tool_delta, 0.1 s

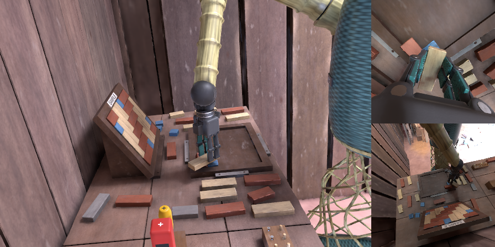R 28 558 941, 1 100 0, 59 0 -81, 39. Base. Camera 642, -4 42 91, 99 10 0

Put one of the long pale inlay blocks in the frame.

R526512499500501517461 B500500500
